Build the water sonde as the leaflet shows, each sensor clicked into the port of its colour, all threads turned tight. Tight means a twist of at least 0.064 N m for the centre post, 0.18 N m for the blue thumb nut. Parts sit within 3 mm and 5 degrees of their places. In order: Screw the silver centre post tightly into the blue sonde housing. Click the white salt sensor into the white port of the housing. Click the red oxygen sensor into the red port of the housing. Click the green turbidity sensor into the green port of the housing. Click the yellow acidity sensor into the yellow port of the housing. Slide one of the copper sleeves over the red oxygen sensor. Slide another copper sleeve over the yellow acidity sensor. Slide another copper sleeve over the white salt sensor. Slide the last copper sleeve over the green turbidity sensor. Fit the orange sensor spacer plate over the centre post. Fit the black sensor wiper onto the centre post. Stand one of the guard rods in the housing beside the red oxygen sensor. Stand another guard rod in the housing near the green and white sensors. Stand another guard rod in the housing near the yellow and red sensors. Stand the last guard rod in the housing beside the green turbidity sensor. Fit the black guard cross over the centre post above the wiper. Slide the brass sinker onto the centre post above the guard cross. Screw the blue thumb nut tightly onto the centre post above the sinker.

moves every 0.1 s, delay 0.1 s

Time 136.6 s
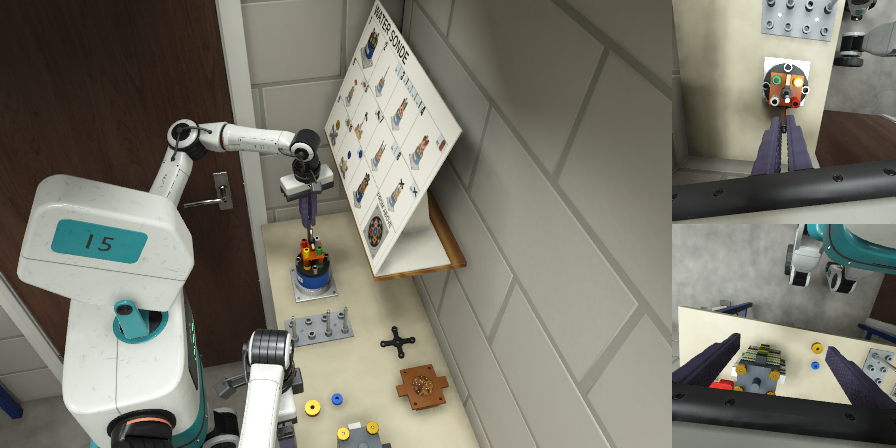C546 R477753358500600500475500597128e469698284 L485765501500600500411500455009e412704515

L500507500
hold
hold
L500503499
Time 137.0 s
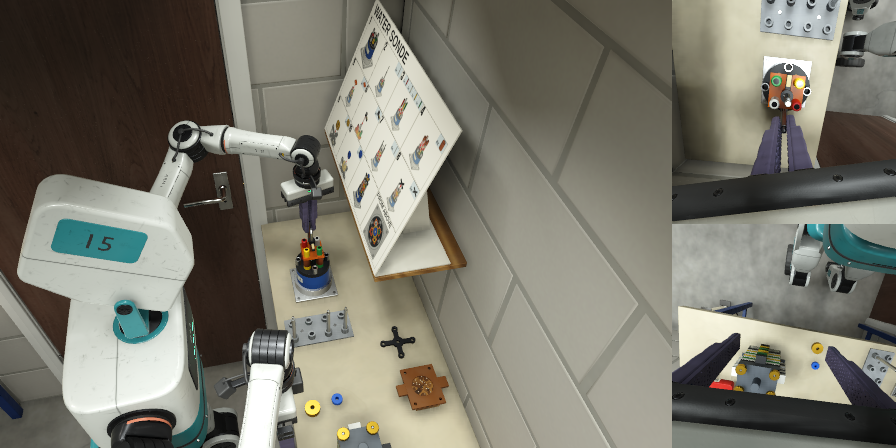C546 R477753358500600500475500597128e469698284 L485768501500600500411500455009e412705516

L500507500
L500508500
L500507500
hold
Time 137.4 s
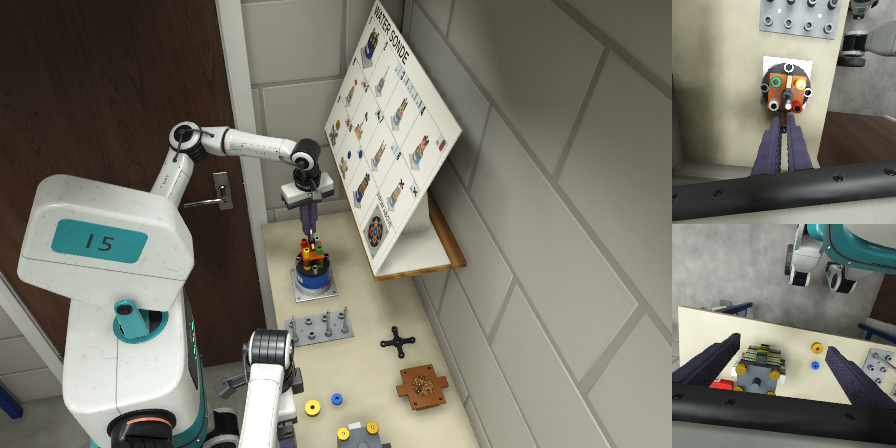C546 R477753358500600500475500597128e469698284 L485771501500600500411500455009e412706516

hold
hold
L500500500500500500510
hold
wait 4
